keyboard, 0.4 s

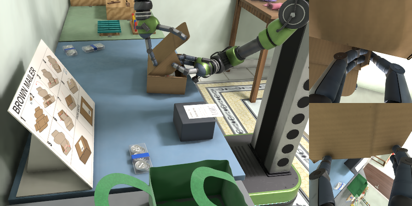R 63 432 1056, 69 66 -31, 70 -72 3, 126, tips 0 -75 146, 12 75 146, -12 74 146. L 90 484 1059, -97 -22 -7, 3 20 -98, 0, tips 0 21 144, 12 9 142, -12 6 143. Base. Camera 1416, 1 54 84, 100 -2 0

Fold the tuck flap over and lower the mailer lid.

R> d5 f9 j8 index 0 -1 1 L> middle 0 -1 1
